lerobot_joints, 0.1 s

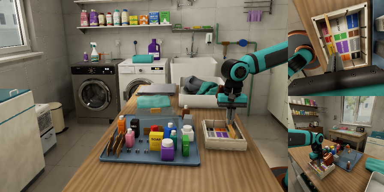R joints -25 -15 121 0 74 108, 456 180 892, 0 0 -100, 99 12 0, 2. Base. Camera 541 1150 1293, 28 -91 -29, -96 -29 -3
{"j1.pos": -24.7, "j2.pos": -14.7, "j3.pos": 120.9, "j4.pos": -0.4, "j5.pos": 73.5, "j6.pos": 107.8, "grip.pos": 2, "forward.pos": 0.0, "left.pos": 0.0, "turn_left.pos": 0.0}

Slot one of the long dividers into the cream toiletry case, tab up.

{"j1.pos": -24.8, "j2.pos": -14.5, "j3.pos": 121.6, "j4.pos": -0.4, "j5.pos": 72.7, "j6.pos": 107.8, "grip.pos": 0, "forward.pos": 0.1, "left.pos": 0.2, "turn_left.pos": 0.0}
